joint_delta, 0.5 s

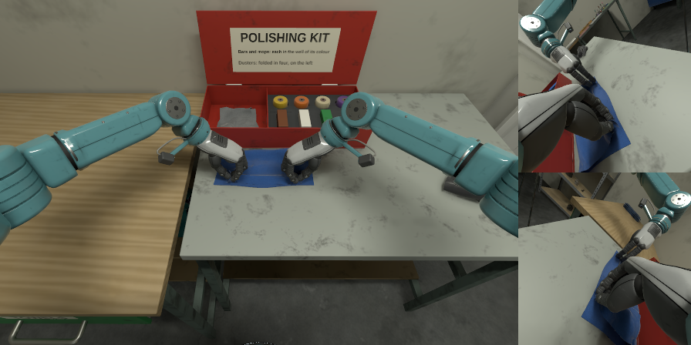R joints 69 28 -73 69 98 -63 -61, 533 -100 842, 0 0 -100, -1 100 0, 0, tips 15 43 122, 21 54 124, 4 55 125. L joints 72 24 -78 66 100 -60 -60, 538 76 842, 0 0 -100, -1 100 0, 0, tips 15 -42 122, 21 -56 125, 4 -56 124. Torso joints 304. Base. Head 0 52. Camera 145 0 1352, 62 0 -78, 0 -100 0

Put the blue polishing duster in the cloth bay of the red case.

R507509484500517508491522t500484502i500511501m500510501 L498506503501502497494522t500514503i500491501m500490501 B500500500
